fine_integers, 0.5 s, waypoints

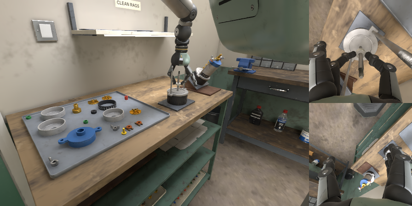R 450 -185 362, 0 0 -100, 0 100 0, 126, tips 0 -75 145, 23 74 147, 0 74 147, -23 74 147. L 619 79 125, 0 1 -100, 22 98 1, 20, tips 0 20 144, 23 -86 141, 0 -18 146, -23 -86 141. Base. Camera -153 219 343, 92 -2 -40, -2 -100 2
44962,-18455,36179,-5,-31400,-32,12610,0,-7530,14509,2303,7363,14674,0,7363,14674,-2303,7363,14674,61876,7934,12453,-3502,-31163,-119,2042,0,2007,14427,2303,-8621,14149,0,-1805,14574,-2303,-8621,14149,0,0,0

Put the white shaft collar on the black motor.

44925,-18460,36186,-5,-31410,-23,12610,0,-7529,14510,2303,7361,14675,0,7360,14675,-2303,7360,14675,61868,7875,9758,-3517,-31185,-107,561,0,1648,14293,2303,-8611,14156,0,-1214,14404,-2303,-8611,14156,2,-1,-2
